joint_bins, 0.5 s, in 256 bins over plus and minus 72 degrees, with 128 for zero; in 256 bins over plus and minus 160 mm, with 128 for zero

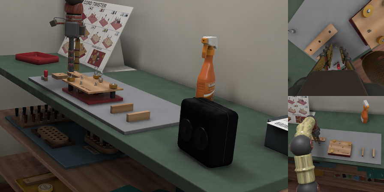R joints -26 17 27 81 0 55 55, 584 272 81, 0 -1 -100, -48 -88 1, 27. Torso joints 295. Base. Camera 68 -1362 435, 44 86 -26, 89 -44 7

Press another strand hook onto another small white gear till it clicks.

128 131 131 129 128 122 128 53 128 128 128 128
